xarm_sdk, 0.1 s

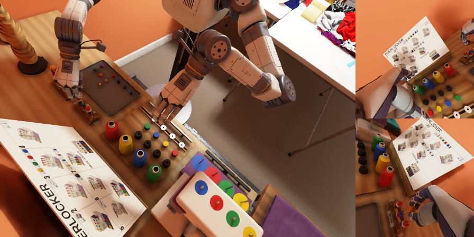R 630 -35 913, 0 0 -100, 77 64 0, 11, tips 15 34 125, 24 60 126, 6 59 125, -10 41 60, -21 41 54. L 500 290 1074, 0 0 -100, -100 0 0, 96, tips 15 12 123, 21 -106 124, 4 -106 125, -13 -107 122, -28 -104 102. Base. Camera 790 448 1550, -50 -19 -85, -65 73 22
right.set_servo_cartesian([630.3, -34.6, 913.4, 179.9, -0.2, 129.6])
right.set_gripper_position(97)
right.move_thumb(14.6, 33.6, 124.9)
right.move_index(24.4, 59.8, 125.6)
right.move_middle(6.1, 59.3, 124.8)
right.move_ring(-9.5, 41.1, 59.5)
right.move_little(-21.5, 40.7, 54.1)
left.set_servo_cartesian([500.4, 290.5, 1073.6, 179.9, 0.0, -90.0])
left.set_gripper_position(850)
left.move_thumb(15.0, 12.0, 123.1)
left.move_index(21.1, -105.7, 124.2)
left.move_middle(4.0, -106.2, 125.3)
left.move_ring(-12.6, -106.9, 121.5)
left.move_little(-28.2, -104.4, 102.2)
base.move(0.0, 0.0, 0.0)

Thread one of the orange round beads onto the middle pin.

right.set_servo_cartesian([630.3, -34.6, 896.4, 180.0, -0.2, 129.6])
right.set_gripper_position(0)
right.move_thumb(16.4, 40.4, 123.1)
right.move_index(23.2, 54.8, 124.0)
right.move_middle(6.0, 57.3, 124.8)
right.move_ring(-9.6, 41.3, 59.3)
right.move_little(-20.3, 40.4, 54.9)
left.set_servo_cartesian([500.4, 290.4, 1073.6, 179.9, 0.0, -90.0])
